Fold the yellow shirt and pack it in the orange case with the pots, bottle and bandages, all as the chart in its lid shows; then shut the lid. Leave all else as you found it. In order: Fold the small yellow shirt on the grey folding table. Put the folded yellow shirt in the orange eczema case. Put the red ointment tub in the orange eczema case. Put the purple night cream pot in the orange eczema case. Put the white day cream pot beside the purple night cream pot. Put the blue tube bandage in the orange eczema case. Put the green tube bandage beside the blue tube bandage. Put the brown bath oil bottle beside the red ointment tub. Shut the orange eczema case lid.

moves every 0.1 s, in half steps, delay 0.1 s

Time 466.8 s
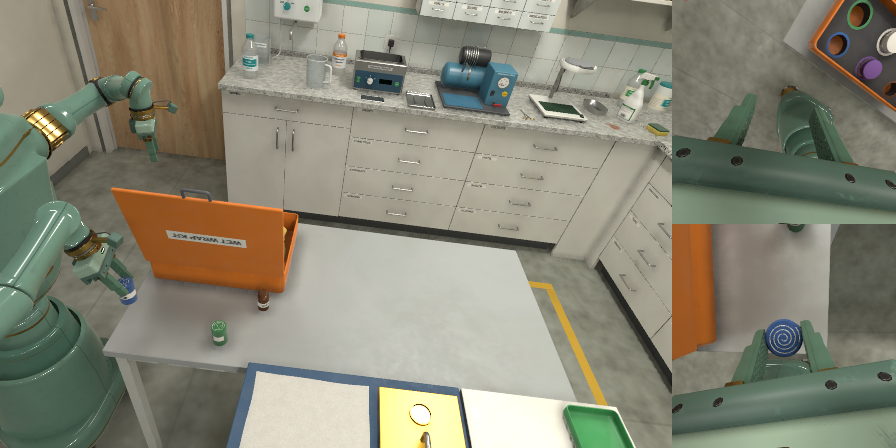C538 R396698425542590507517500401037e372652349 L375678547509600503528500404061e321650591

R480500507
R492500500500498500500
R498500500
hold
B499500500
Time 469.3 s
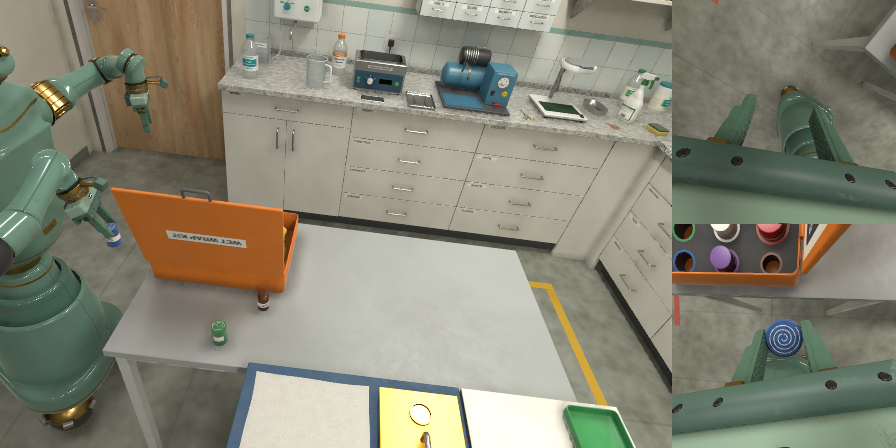C538 R369698474541591509521500402037e352651397 L354678595509600503528500404061e300650639

B500526500
B500516500
B500507500
hold
hold
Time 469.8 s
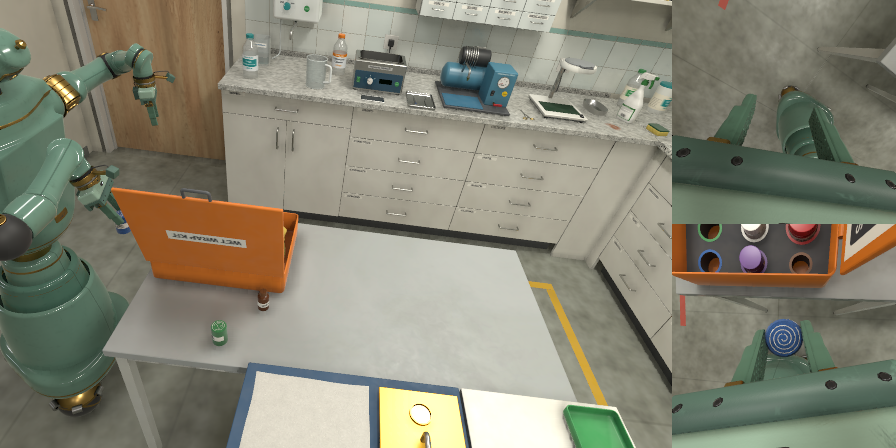C538 R370697486541591508521500402037e352651409 L355678607509600503528500404061e301650651

hold
hold
R503498514
R506498530
R513500549e529484548
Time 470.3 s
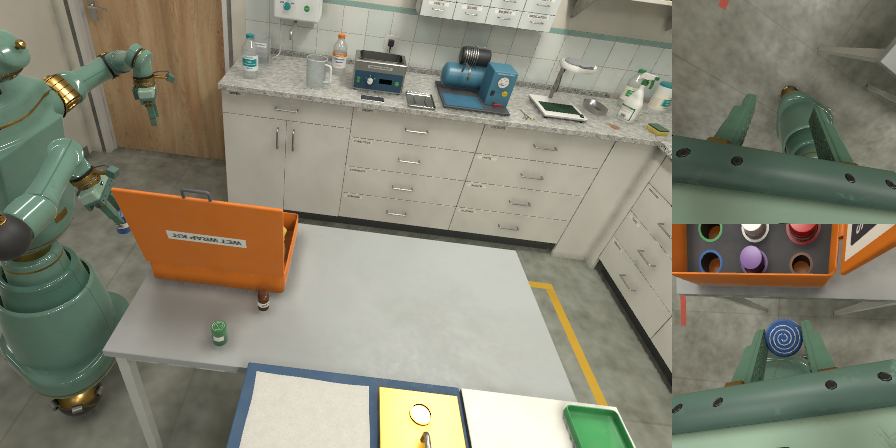C538 R370697487541591509521500402037e353651411 L355678607509600503528500404061e301650651

R520500565e534480562
R525500571e532488568
R529500570e526486566
R530500566502498500500e520482563
R532500564
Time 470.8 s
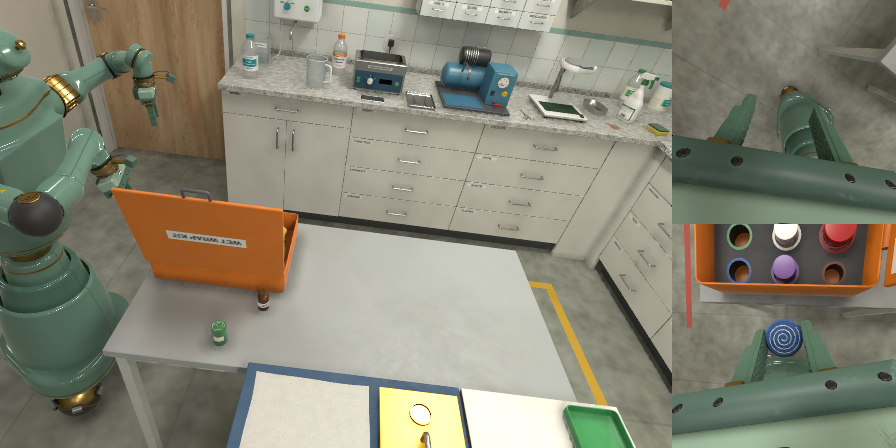C538 R375698502541591508520499402037e361647427 L355678607509600503528500404061e301650651

R538502560
R542506557
R548508555
R551510551
R542508537
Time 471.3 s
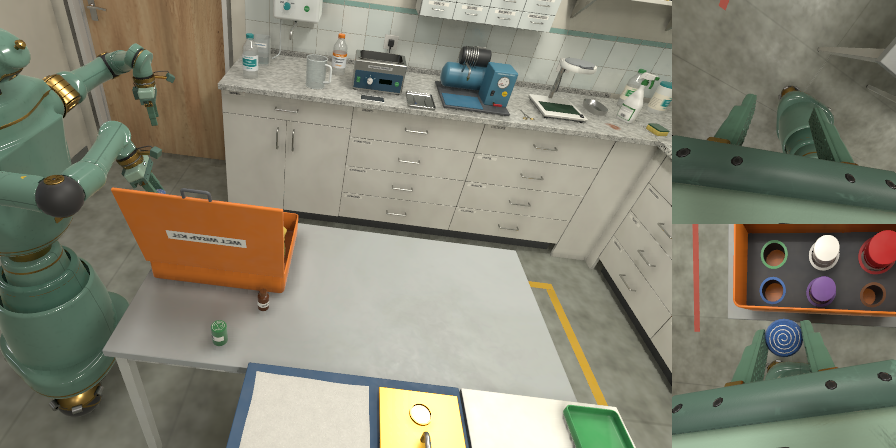C538 R387700520541591509521500402037e365647443 L355678607509600503528500404061e301650651

R530506524
R515502511
hold
hold
R508498499
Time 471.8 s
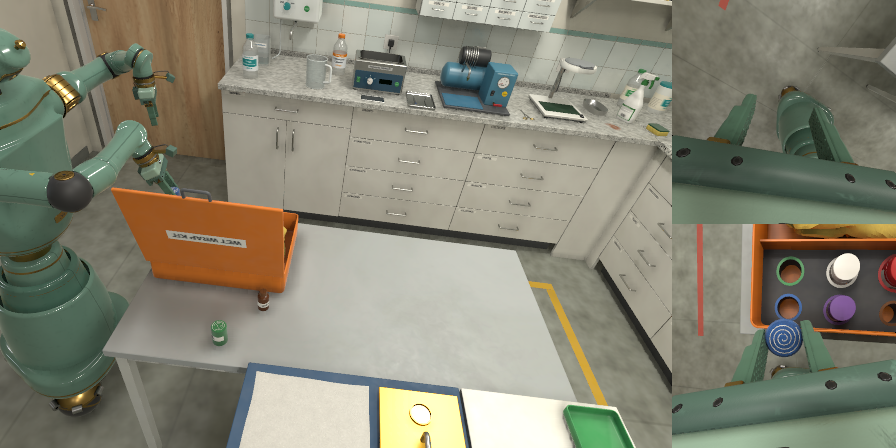C538 R394701526542591509521500402037e365649449 L355678607509600503528500404061e301650651

R520500501
R530504502
R536508504500502500500
R532514504
R526520502
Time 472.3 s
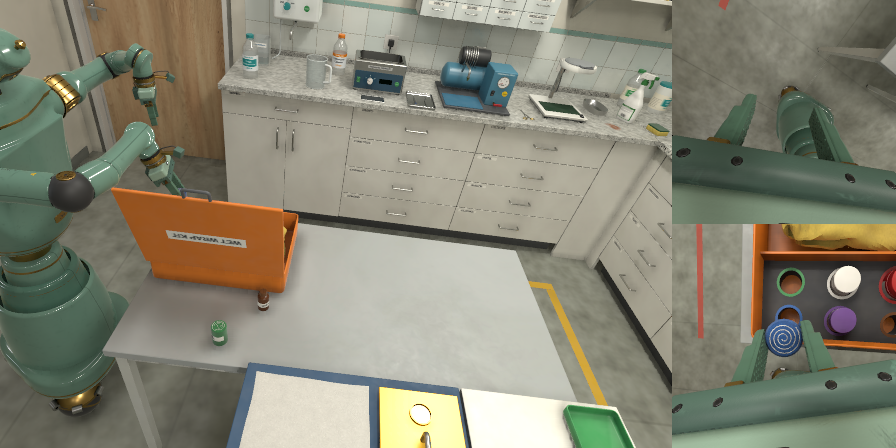C538 R400702527541591509521500402037e365650450 L355678607509600503528500404061e301650651

R518530501
R510536499e500516506
R504540500e500510502
R502540500e498512502
R500530500
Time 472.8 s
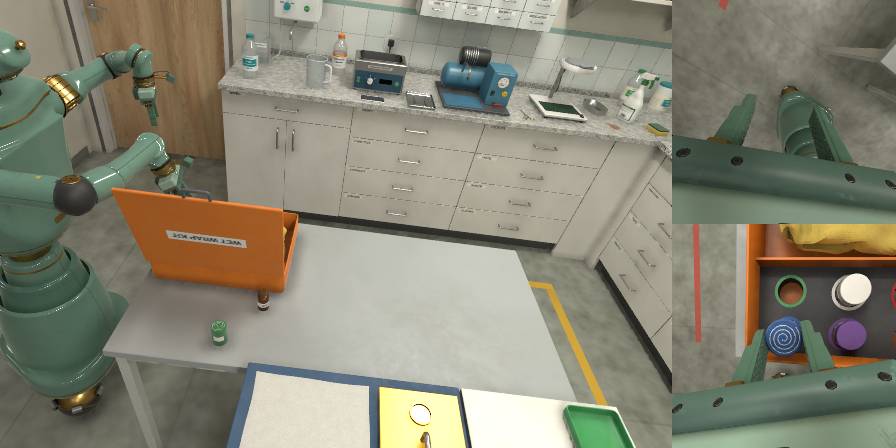C538 R405711527542591509520500402037e365654452 L355678607509600503528500404061e301650651

R498518500
R498510500
hold
hold
hold
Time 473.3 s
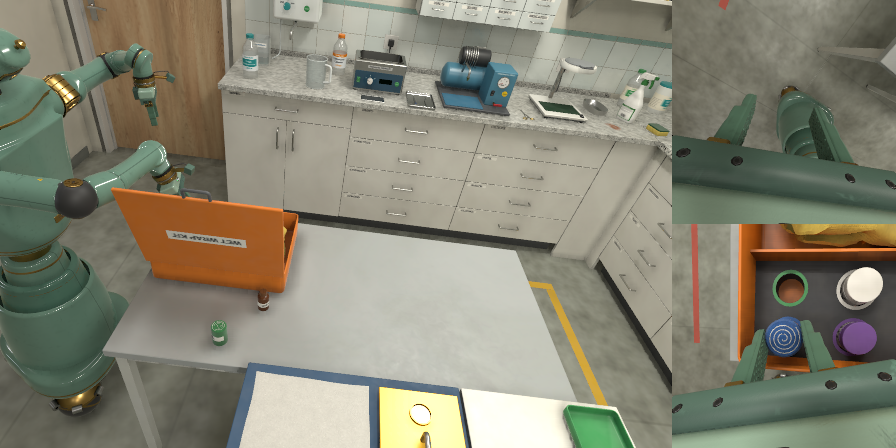C538 R405716527542591509520500402037e365656453 L355678607509600503528500404061e301649651

R498500500
R496506500
R496510500
R498508500
R500508500
R500510498
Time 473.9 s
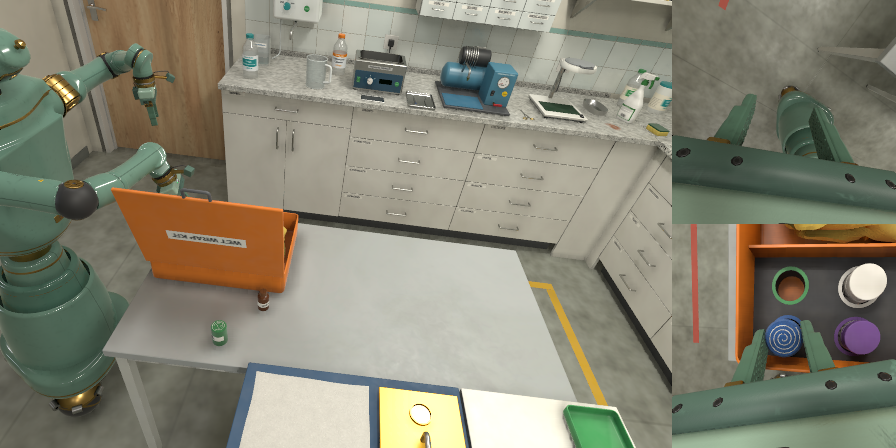C538 R405718527542590509520500402037e365657453 L355678607509600503528500404061e301649651

R498510498
R498510500
R500510500
R500508500
R500508500e502494502
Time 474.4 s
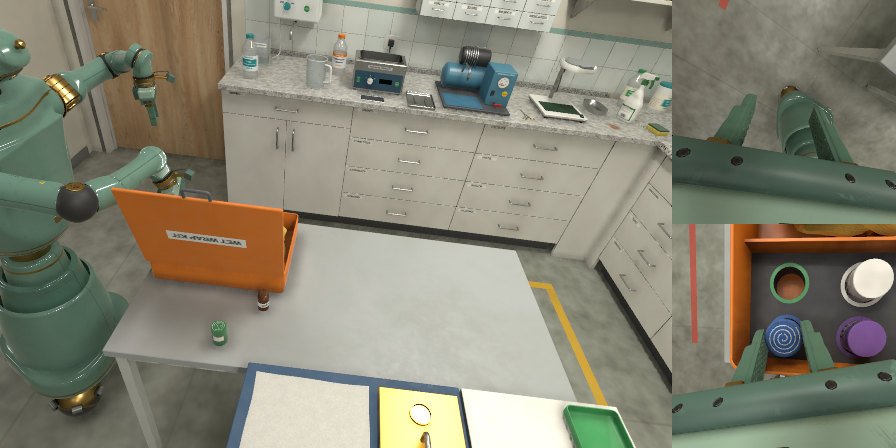C538 R405721527542591509521500402037e364659453 L355678607509600503528500404061e301649651

R498510500e502490504
R500508500e500494502
R498508500
R498510498
R500510498
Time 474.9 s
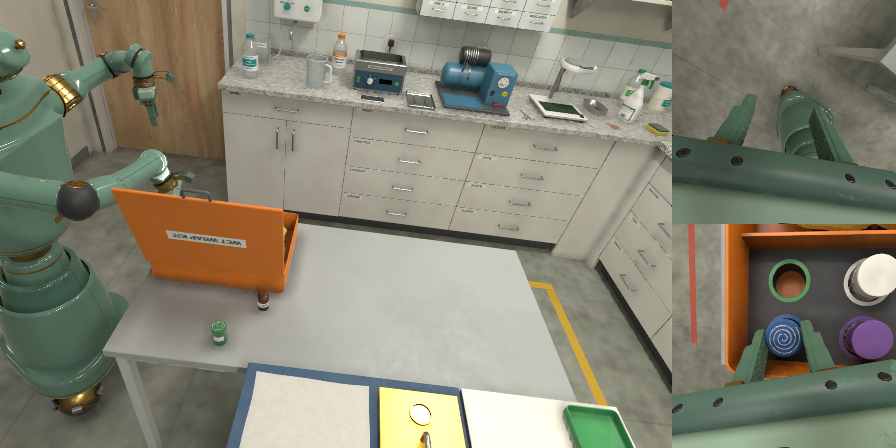C538 R405723527542591509520500402037e365659454 L355678607509600503528500404061e301649651

R500510500
R498510500
R500498500
R500498500
hold
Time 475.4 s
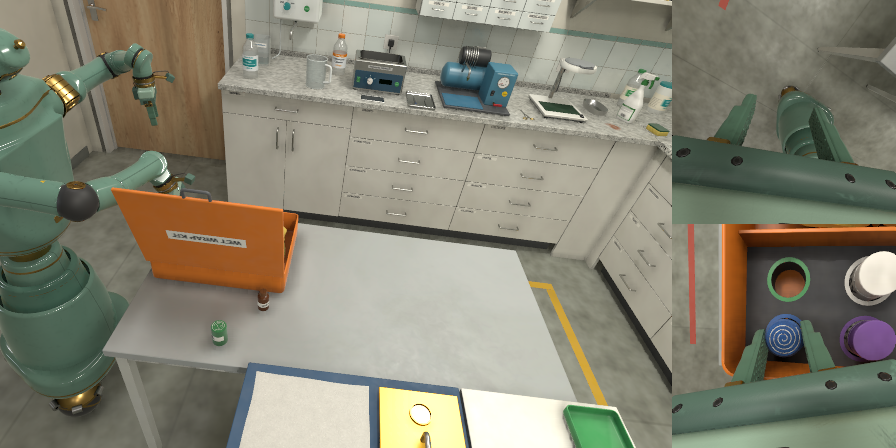C538 R405725527542590509521500402037e364659454 L355678607509600503528500404061e301649651

hold
hold
hold
R500500500500500500510
R498500500500500500509
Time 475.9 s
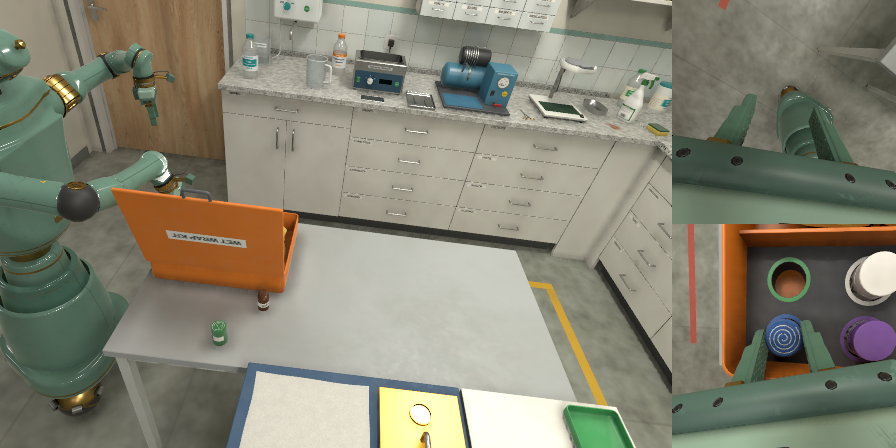C538 R405725527542591509520500402040e364659454 L355678607509600503528500404061e301650651

R498498500
hold
hold
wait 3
R500484500
R498464500
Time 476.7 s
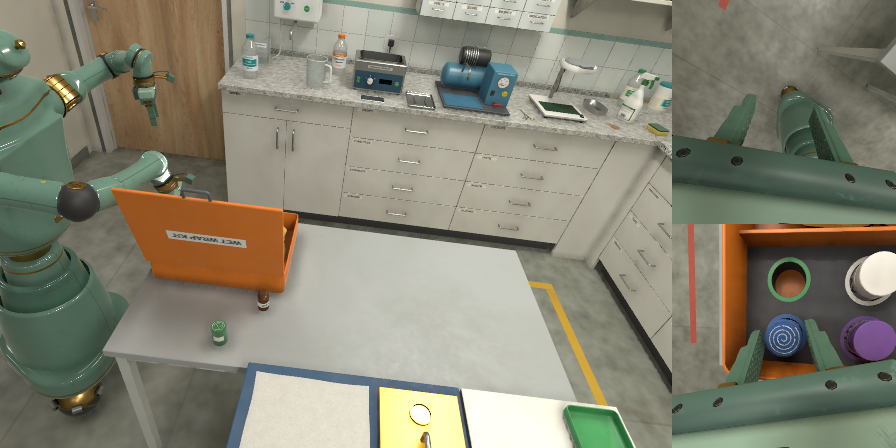C538 R405725527542591509520500402046e364659454 L355678607509600503528500404061e301650651

R498440500
R498428498
R496434498
R494448498500500500503
R475462492500502500500
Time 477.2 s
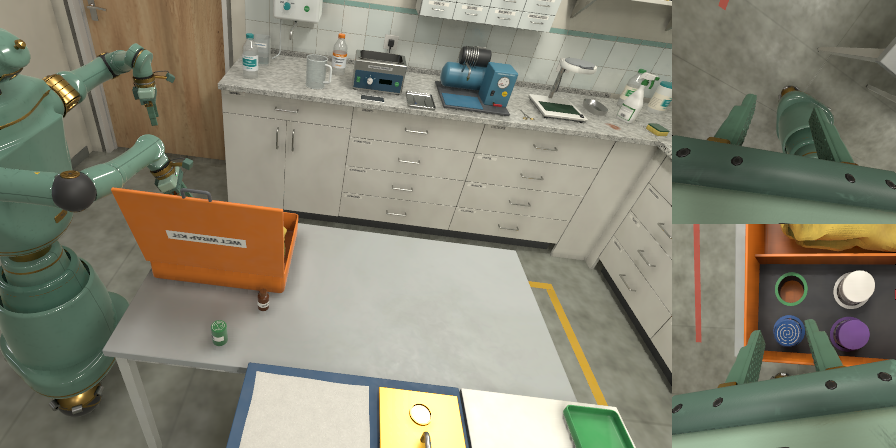C538 R404710527542590509520500402046e365650452 L355678607509600503528500404061e301649651

R453470483500504500500
R432476472500506500500
R419482463498508500503
R421488455498508502500
R433492450500508502500
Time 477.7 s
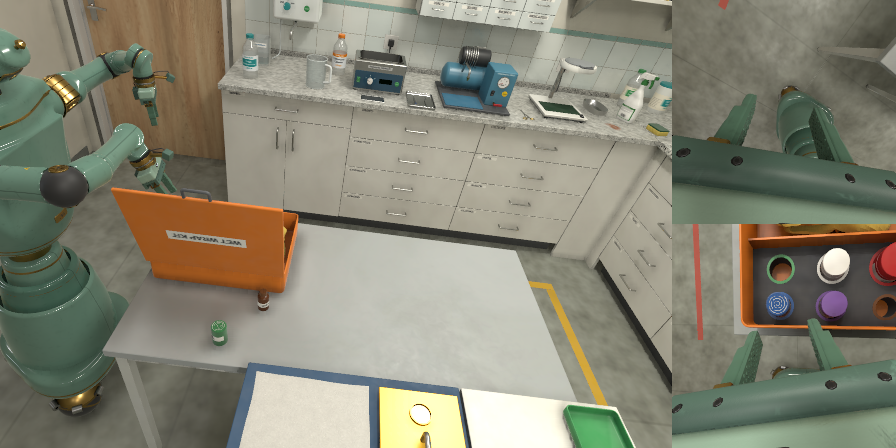C538 R391702522543590507516500401052e365643446 L355678607509600503528500404061e301650651

R451496447500508502500
R464498440498508504500
R474500436498506504500
R475502429498506504503
R475502425498506506500
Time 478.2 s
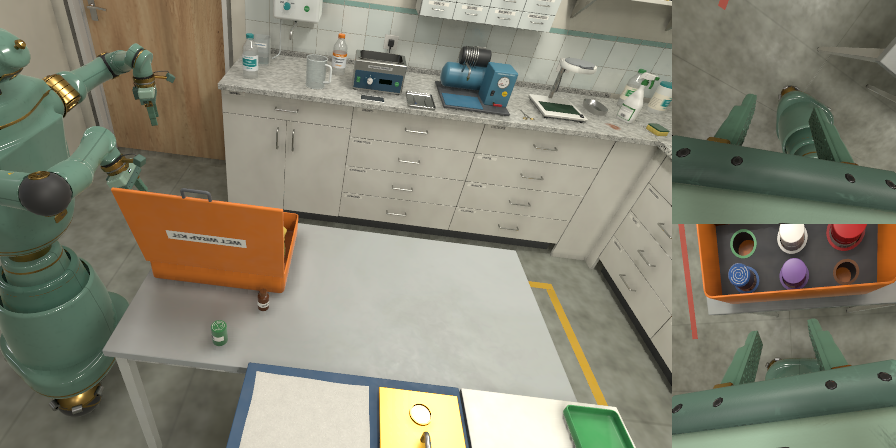C538 R379700508541591505510500401052e362641432 L355678607509600503528500404061e301650651

R477500423498506506500
R479500423498506504500
R481502423498506504500
R485502425500506502500
R487500425500506500500
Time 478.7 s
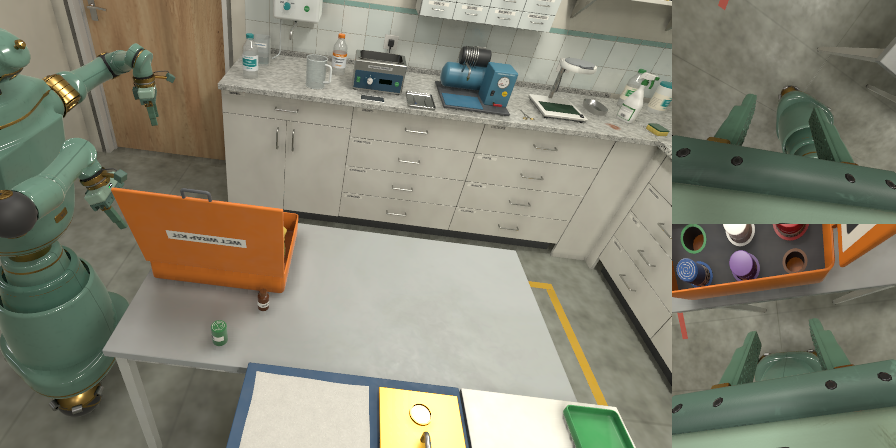C538 R372701486538593502504500400055e354641413 L355678607509600503528500404061e301650651

R489500425498506500500
R491500424498506502500
R493500424498506502500
R495500424498506500500
R497500424
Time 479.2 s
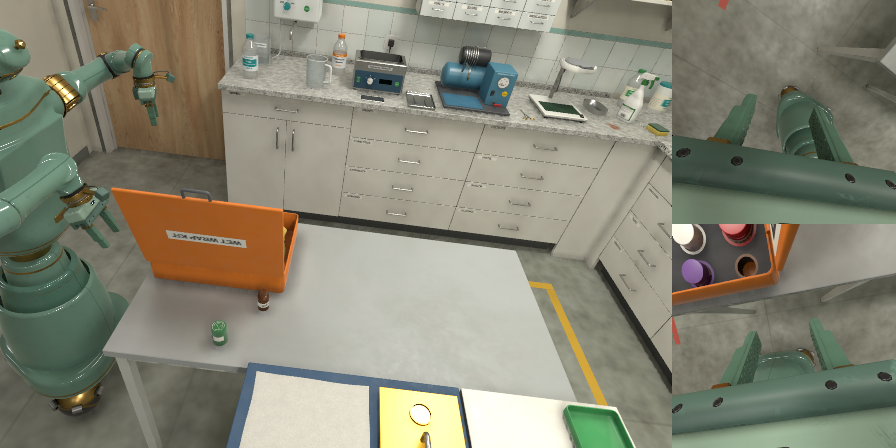C538 R370701468537593500500500400055e339642394 L355678607509600503528500404061e301650651

R499498426500504500500
R501498428500504500500
R503500428498504498500
R507500425498506498500
R513500423
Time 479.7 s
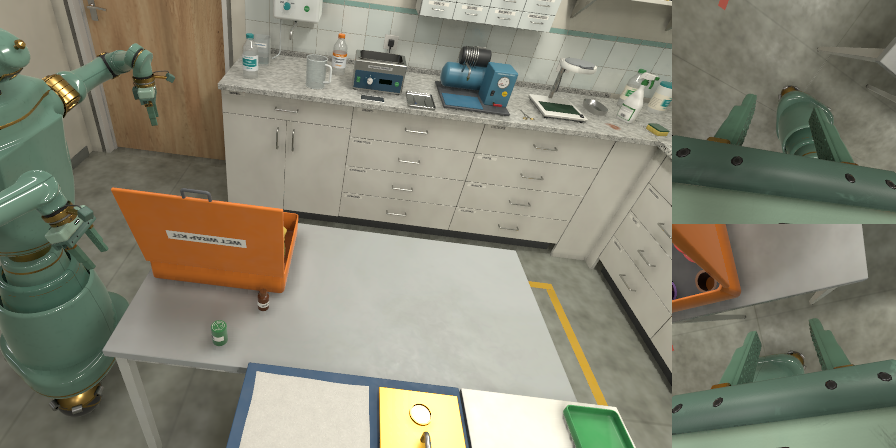C538 R370701446537593499496500400055e319644381 L355678607509600503528500404061e301650651

R523502420500504500500
R531504424500504498500
R540504435
R545502453498502498500
R552502473498502496500e518492503
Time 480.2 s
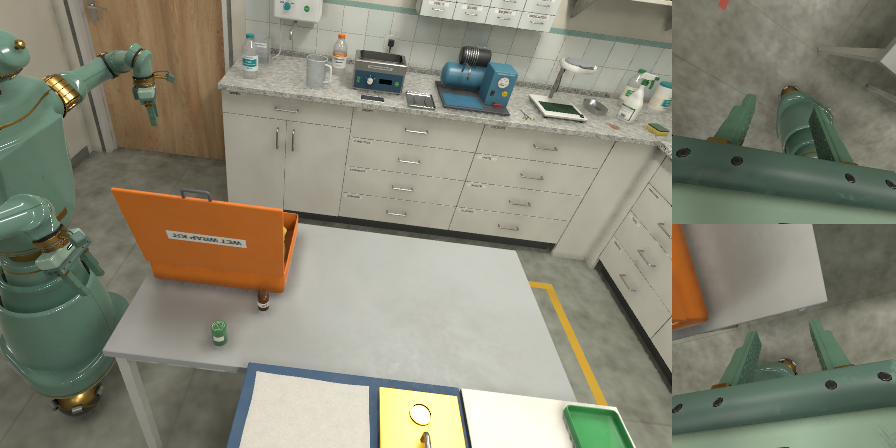C538 R377702425538592498492501400055e305647376 L355678607509600503528500404061e301650651

R561502486500502494500
R568502492499502492500
R572502493499500492500
R576502495499500490500
R580502497499500490500
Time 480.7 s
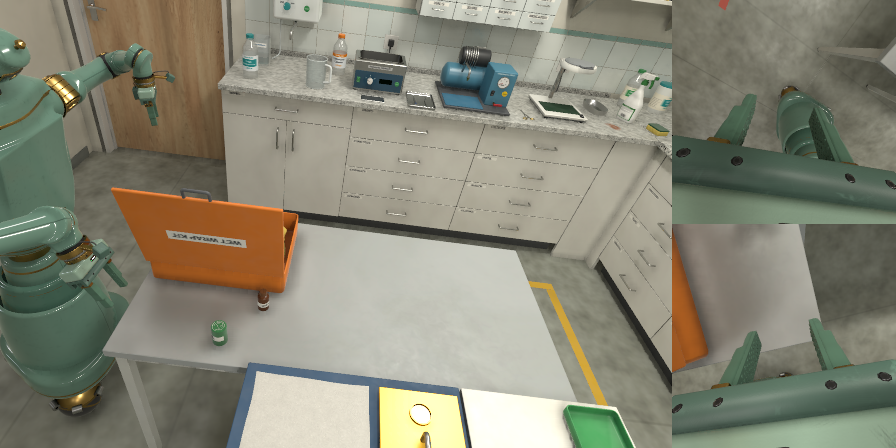C538 R392703421542591496491500400055e313646379 L355678607509600503528500404061e301650651

R580504499499500492500
R578504499499500492500
R576504499
R574504499e554498533
R572504499
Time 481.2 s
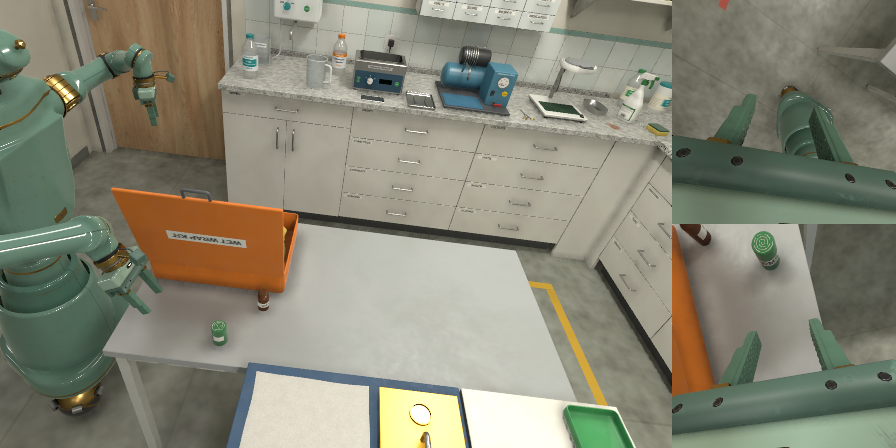C538 R416705419547588496491500400055e327647385 L355678607509600503528500404061e301650651

R572504499
R572506501
R574508503
R574508503
R568508504
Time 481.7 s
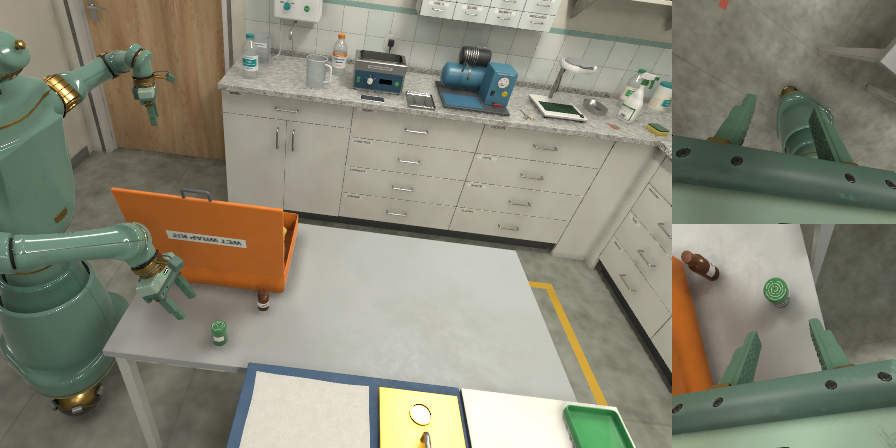C538 R433706419548588496491500400055e342649396 L355678607509600503528500404061e301650651

R552506503
R536502504
R518500503
hold
hold
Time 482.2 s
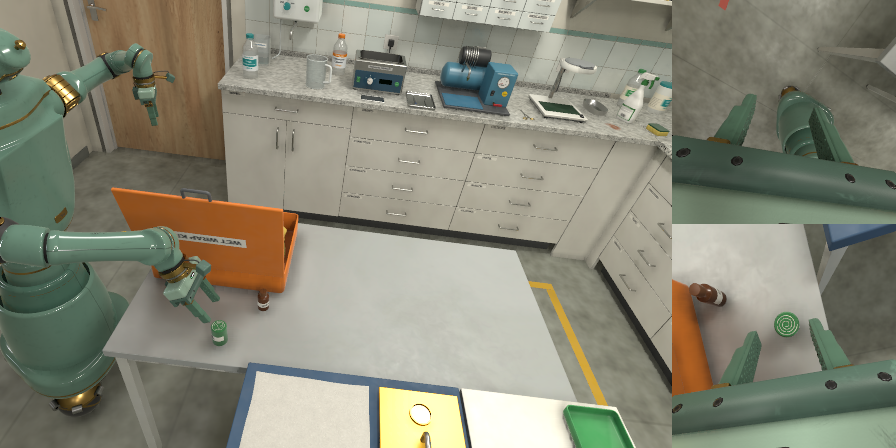C538 R448708419548588496491500400055e351651407 L355678607509600503528500404061e301650651

hold
R502508500
R506516500
R508526497
R510536497502500500500
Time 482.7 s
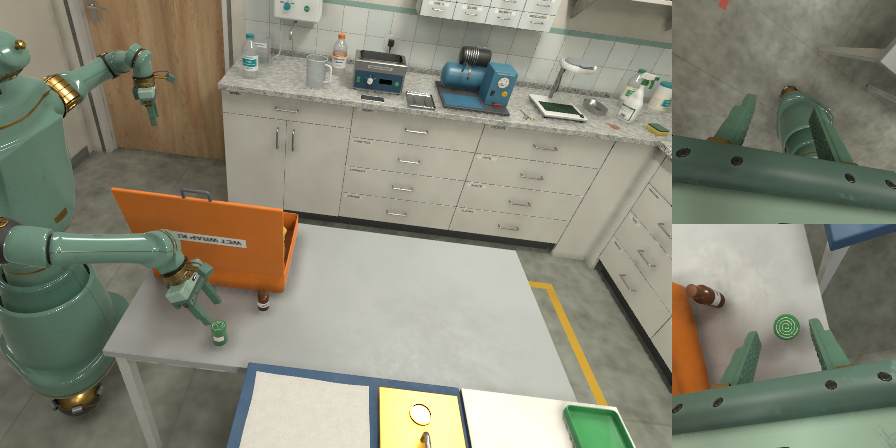C538 R449711419548587495491500400055e352652408 L355678607509600503528500404061e301650651

R510542499
R510542499
R506540500
R504540498
R504532500
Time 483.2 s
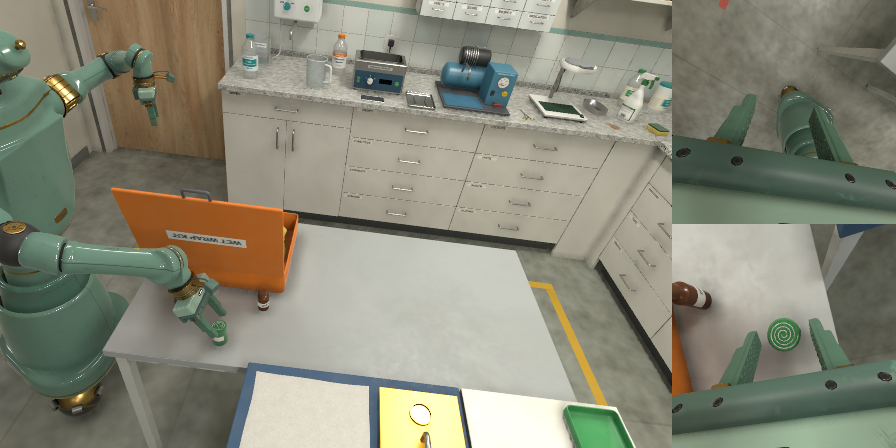C538 R452722419548588496491501400055e354659413 L355678607509600503528500404061e301650651

R502520500
R500508500
hold
hold
hold
R500498500500500500489
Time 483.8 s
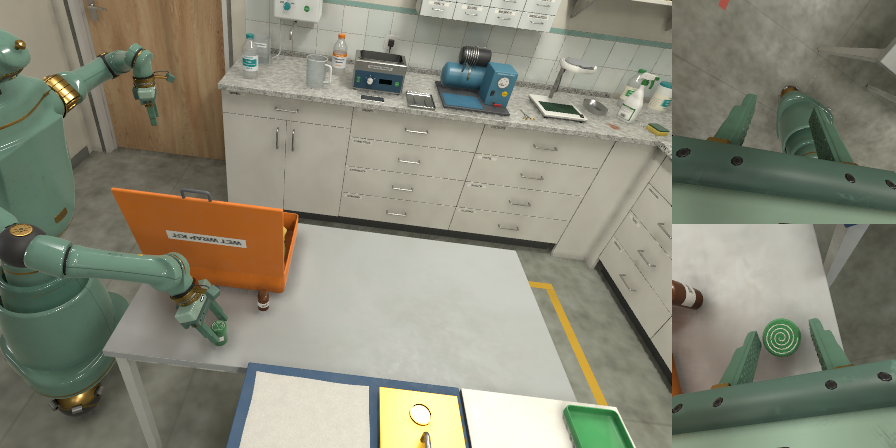C538 R452726418548587496491500400055e355662416 L355678607509600503528500404061e301650651

hold
hold
hold
R498500500500500500491
hold
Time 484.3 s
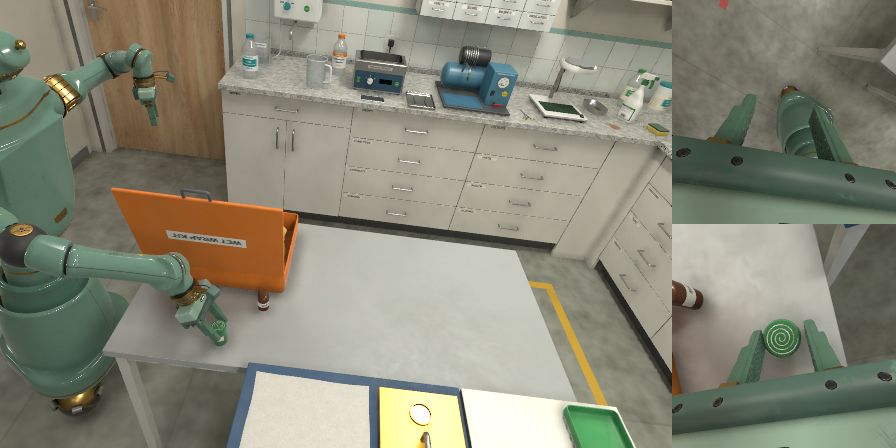C538 R452726418548587496491500400044e355662416 L355678607509600503528500404061e301650651

hold
hold
R500500500500500500490
R500500500500500500490
R500500500500500500490
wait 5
R498484500
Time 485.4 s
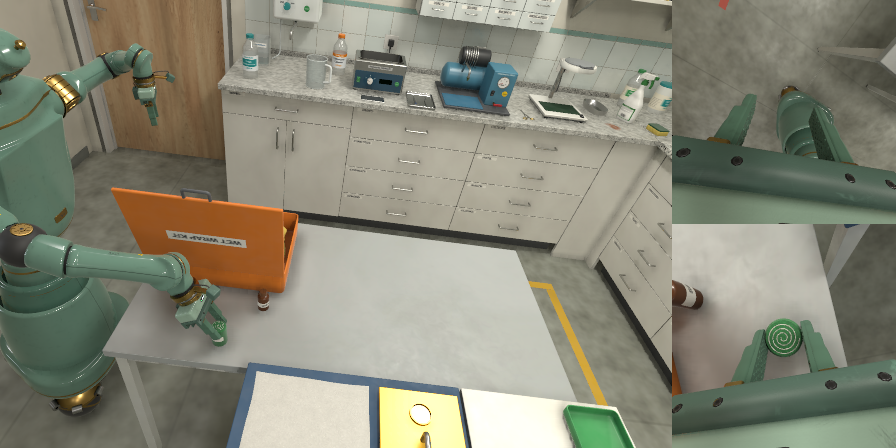C538 R452726418548587496491500400038e355662416 L355678607509600503528500404061e301650651

R496466500
R492448501
R486440501
R472446500
R460460501
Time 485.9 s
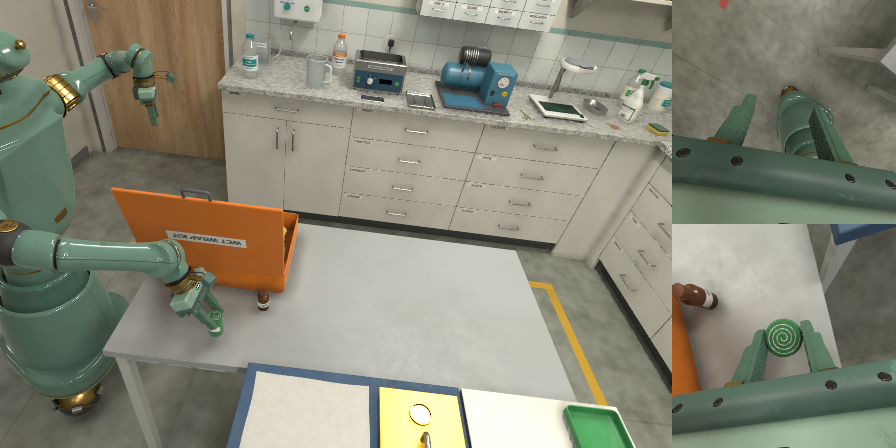C538 R451716419549587496491500400038e353656411 L355678607509600503528500404061e301650651

R444468502
R430472502
R418476503
R412478504500500502500
R412482502e439480450
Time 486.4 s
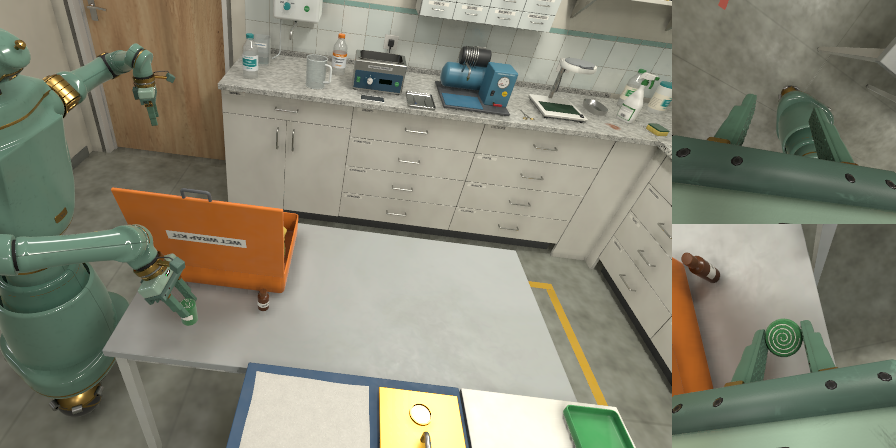C538 R435708419549587496491500400038e341650395 L355678607509600503528500404061e301650651

R414486503e439482456
R416486505
R418488505
R418490503500500504500
R418490503498500506500
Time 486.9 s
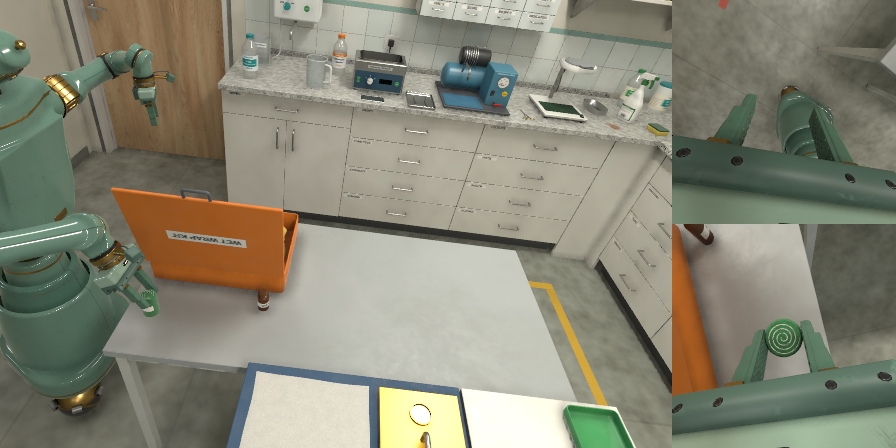C538 R412704420548587496491500400038e324646384 L355678607509600503528500404061e301650651

R418492505498500506500
R420494505501500508500
R424494507503500508500
R431494510500500506500
R437494516500498506500
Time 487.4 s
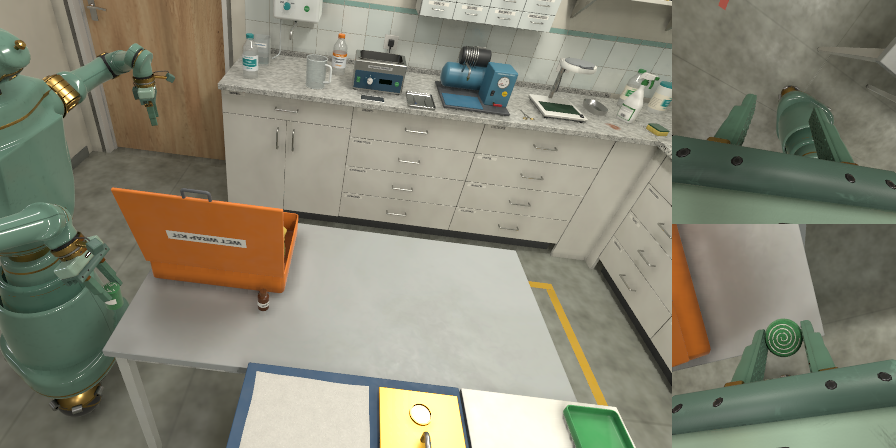C538 R388701422544590496491500400038e310646378 L355678607509600503528500404061e301650651

R446494526500496506500
R453496547500496506500
R460496567500494506500e529488508
R471496580500492504500e551484517
R479496585500492502500e563482520
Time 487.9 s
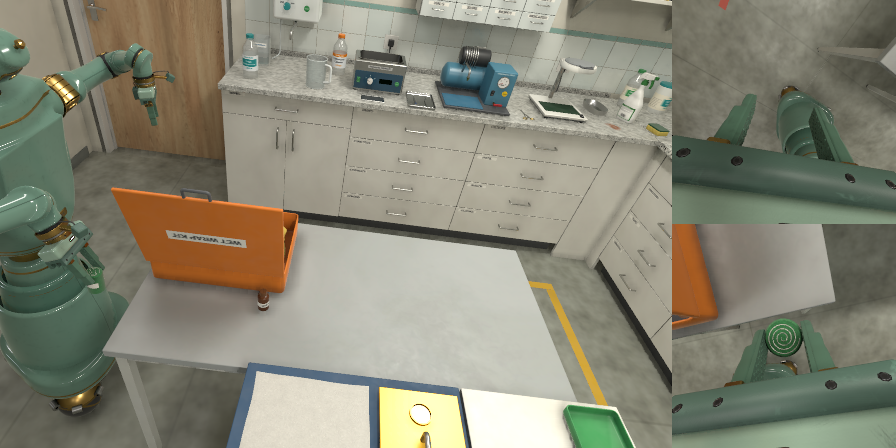C538 R375699434540592498495500400038e308645377 L355678607509600503528500404061e301649651

R485498581502492502500
R491498575502494502500
R495498574500494502500
R499498576500494500500
R501498578500494500500
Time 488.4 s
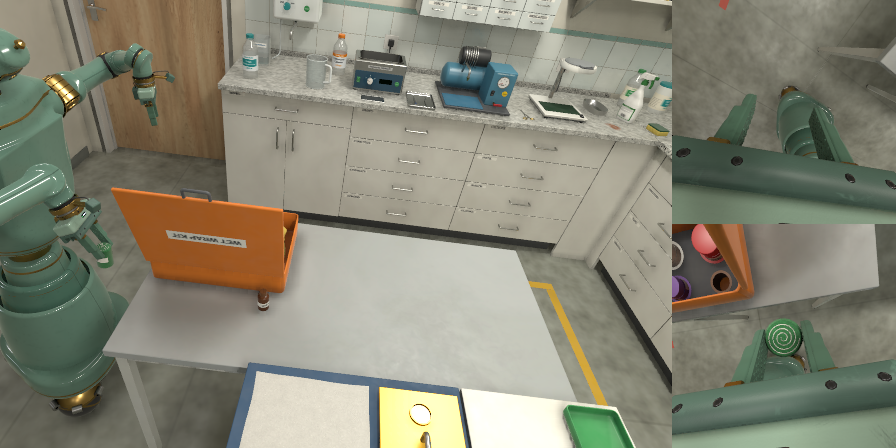C538 R372699453539592500500500400038e327642385 L355678607509600503528500404061e301649651

R501498578502494500500
R503498576502494498500
R505498576502494498500
R507498578502494498500
R509498578500494498500e552488569
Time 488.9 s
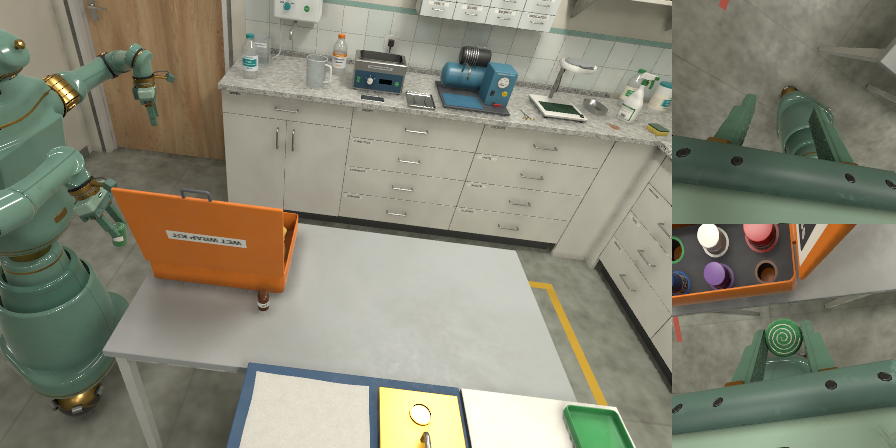C538 R373699476540592502506500400038e346640401 L355678607509600503528500404061e301649651

R513498577500494498500
R517498577502494496500
R519498579504492494500
R521498581504492494500
R523498579502494494500
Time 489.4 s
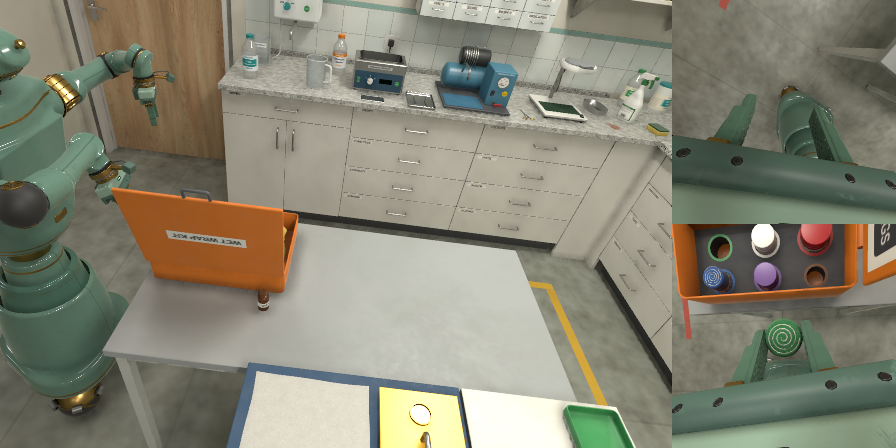C538 R377699495542591505511500401038e358639421 L355678607509600503528500404061e301649651

R527498576501494492500
R526498568501494492500
R528498560502494494500
R531498550
R537500542502496498500
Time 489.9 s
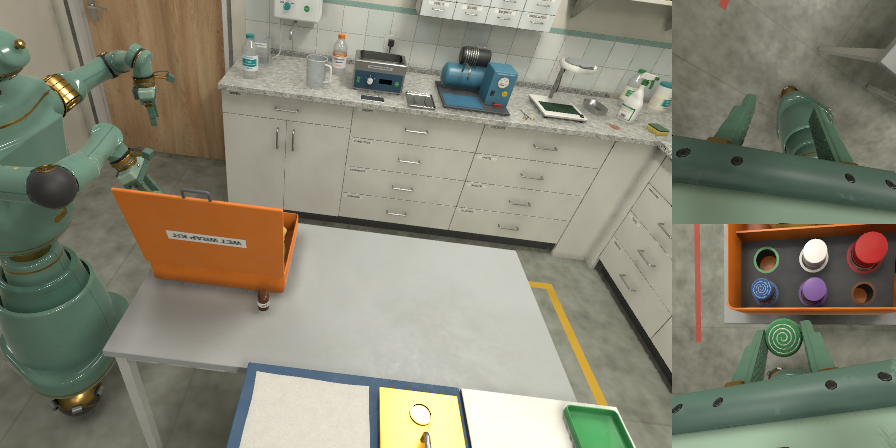C538 R384699515547588508517500401038e364640439 L355678607509600503528500404061e301649651

R550504533
R564508524500496498500
R575512517
R581512511502496500500
R566510504
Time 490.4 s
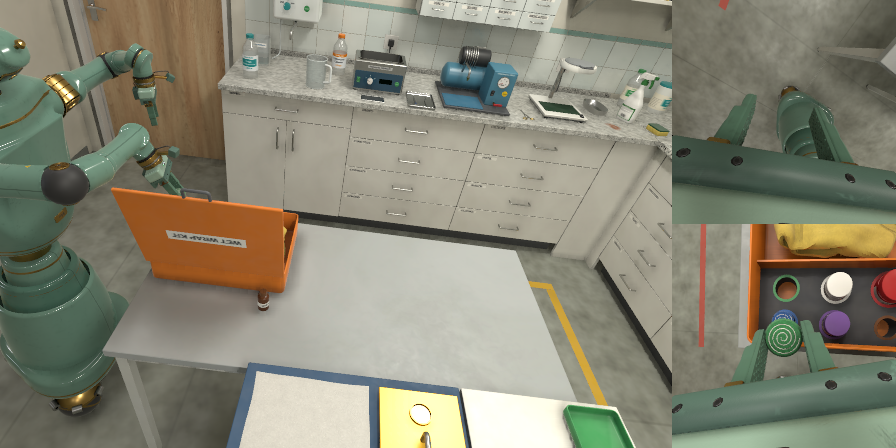C538 R401701525547588509520499402038e365643448 L355678607509600503528500404061e301649651

R548506499
R524502496
R508500497
hold
hold
R506500500
